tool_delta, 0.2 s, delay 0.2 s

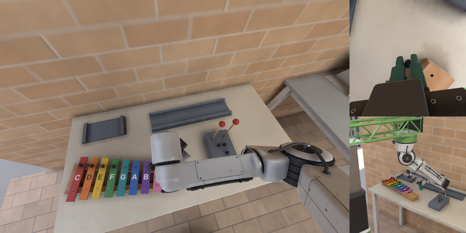R 20 549 146, 19 96 18, 71 0 -70, 13. Base. Camera 1423, 0 86 51, 100 0 0

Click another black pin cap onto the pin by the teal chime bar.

R417443480501499500487 B500500500
